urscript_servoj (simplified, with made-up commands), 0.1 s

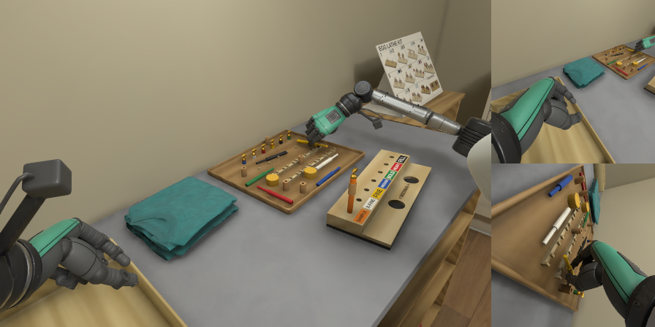R joints 105 54 -64 52 112 -69 -103, 750 -408 29, 60 -8 -79, 13 99 0, 1, tips 15 35 124, 16 57 125, 6 44 70, -10 40 62, -21 39 56. L joints 125 63 -71 64 121 -88 2, 615 343 191, -19 -54 -82, -94 35 -1, 11, tips 15 -28 125, 15 -65 125, 6 -44 74, -10 -40 66, -22 -39 60. Torso joints 72. Base. Camera 297 456 489, 58 -66 -48, -77 -63 -7
right: servoj([1.8359, 0.9387, -1.1117, 0.9050, 1.9511, -1.2015, -1.7985])
right: rq_move(253)
right: set_thumb([0.015, 0.035, 0.124])
right: set_index([0.016, 0.057, 0.125])
right: set_middle([0.006, 0.044, 0.070])
right: set_ring([-0.010, 0.040, 0.062])
right: set_little([-0.021, 0.039, 0.056])
left: servoj([2.1803, 1.0934, -1.2333, 1.1213, 2.1125, -1.5351, 0.0375])
left: rq_move(226)
left: set_thumb([0.015, -0.028, 0.125])
left: set_index([0.015, -0.065, 0.125])
left: set_middle([0.006, -0.044, 0.074])
left: set_ring([-0.010, -0.040, 0.066])
left: set_little([-0.022, -0.039, 0.060])
set_torso([0.072])
set_base([0.000, 0.000, 0.0000])

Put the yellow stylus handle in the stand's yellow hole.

right: servoj([1.8752, 0.9416, -1.1242, 0.9309, 1.9182, -1.2329, -1.6941])
right: rq_move(255)
right: set_thumb([0.016, 0.042, 0.122])
right: set_index([0.017, 0.050, 0.122])
right: set_middle([0.006, 0.044, 0.067])
right: set_ring([-0.010, 0.040, 0.059])
right: set_little([-0.020, 0.039, 0.054])
left: set_index([0.015, -0.065, 0.126])
left: set_little([-0.021, -0.039, 0.060])
